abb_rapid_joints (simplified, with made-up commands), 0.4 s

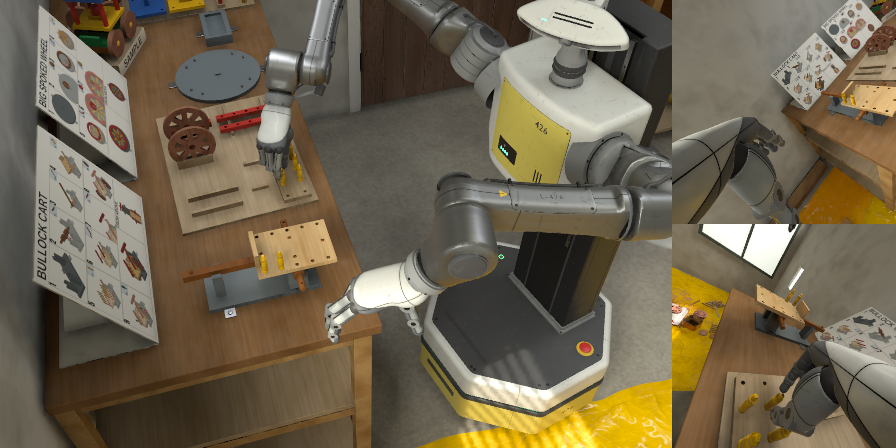R joints 110 88 -115 125 98 -28 7, 588 -285 67, 4 3 -100, 69 72 5, 11, tips 15 31 134, 16 71 135, 7 47 80, -11 43 71. L joints -52 146 70 78 128 -59 -4, 689 320 293, 0 0 -100, -86 52 0, 104, tips 9 10 133, 25 -112 135, 7 -113 135, -11 -113 131. Torso joints 542. Base. Camera 996 826 1174, -29 -60 -74, -88 47 -3
T_ROB_R: MoveAbsJ [109.9,88.1,-114.9,125.0,98.0,-28.0,6.6], v10, fine, tool0;
T_ROB_R: g_MoveTo 11.4;
T_ROB_R: Set_thumb [15.4,31.2,133.9];
T_ROB_R: Set_index [16.3,70.5,135.5];
T_ROB_R: Set_middle [6.5,47.2,80.3];
T_ROB_R: Set_ring [-11.0,43.1,70.9];
T_ROB_L: MoveAbsJ [-52.5,145.9,69.6,77.6,128.1,-59.5,-4.1], v10, fine, tool0;
T_ROB_L: g_MoveTo 103.7;
T_ROB_L: Set_thumb [8.8,10.0,133.1];
T_ROB_L: Set_index [24.9,-112.4,134.9];
T_ROB_L: Set_middle [6.5,-112.6,135.3];
T_ROB_L: Set_ring [-11.3,-113.2,131.3];
Set_torso [541.6];
Set_base [0.0,0.0,0.0];

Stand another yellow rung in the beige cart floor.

T_ROB_R: MoveAbsJ [108.9,87.9,-115.4,125.2,95.9,-26.9,7.8], v30, fine, tool0;
T_ROB_R: g_MoveTo 11.1;
T_ROB_R: Set_index [16.1,70.2,135.4];
T_ROB_R: Set_middle [6.2,46.5,79.8];
T_ROB_R: Set_ring [-11.0,43.1,71.0];
